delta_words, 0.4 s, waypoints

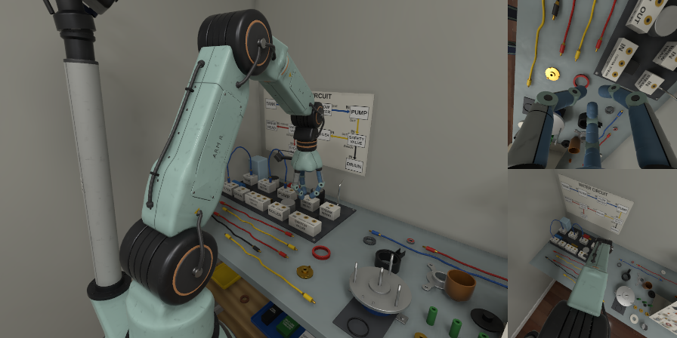R 145 399 756, 0 100 0, 80 0 60, 21, tips 0 -18 147, 16 9 147, -16 9 147. Base. Camera 590, -2 38 93, 100 5 0

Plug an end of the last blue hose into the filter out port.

R left 1 tipaway 0 close 1t500500500i500500500m500500500 B501481501
